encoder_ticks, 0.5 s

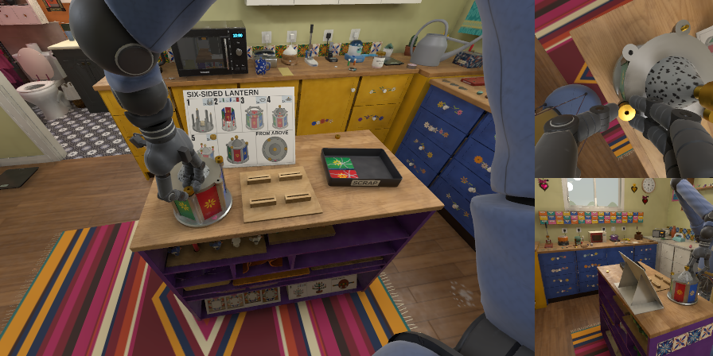R joints 140 4 -117 124 -48 24 -121, 541 120 166, 12 0 -99, 85 -51 10, 13, tips 0 -18 175, 15 17 177, -15 18 178. Torso joints 573. Camera 137 -18 554, 72 -13 -68, -18 -98 0
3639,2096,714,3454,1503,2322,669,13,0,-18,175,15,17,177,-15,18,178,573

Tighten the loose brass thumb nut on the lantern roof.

3602,2110,757,3451,1439,2307,1291,0,0,-6,171,15,7,174,-15,7,174,573
